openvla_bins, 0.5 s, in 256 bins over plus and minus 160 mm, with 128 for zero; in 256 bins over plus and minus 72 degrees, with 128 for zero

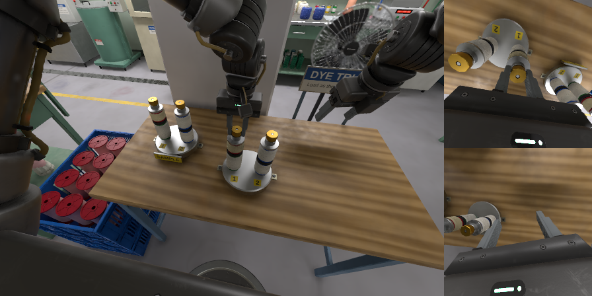R 307 -89 458, -3 36 93, 100 -5 5, 74. L 44 -52 502, 0 66 75, -98 -13 12, 30. Base. Head 11 49. Camera 559, 0 -66 -75

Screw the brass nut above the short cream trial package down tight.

128 128 128 128 128 128 172 128 128 128 128 128 128 109 128 128 128 128 128
